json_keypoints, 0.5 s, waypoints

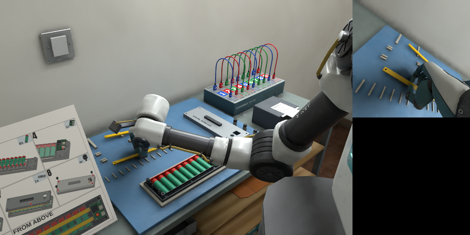R 480 -439 13, -4 5 -100, 63 -77 -6, 1, tips 18 35 106, 19 57 108, 7 43 65, -9 41 57, -21 41 52. Base. Camera 215 269 595, 18 -84 -51, -98 -20 -1
{"arm": {"points": [484.3, -444.1, 132.5, 473.0, -430.6, 13.3, 486.2, -446.7, 12.1], "thumb": [17.6, 34.6, 106.5], "index": [18.7, 57.3, 108.0], "middle": [6.7, 43.5, 65.2], "ring": [-9.4, 40.8, 57.2], "little": [-21.4, 40.7, 52.1]}, "base": [0.0, 0.0, 0.000]}

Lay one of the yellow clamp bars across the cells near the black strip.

{"arm": {"points": [474.0, -438.0, 163.7, 463.5, -424.1, 44.6, 476.3, -439.4, 43.3], "thumb": [18.3, 39.3, 104.1], "index": [19.5, 53.1, 105.5], "middle": [6.7, 44.9, 63.0], "ring": [-10.3, 42.6, 56.0], "little": [-21.6, 42.2, 51.2]}, "base": [0.1, 0.1, 0.000]}
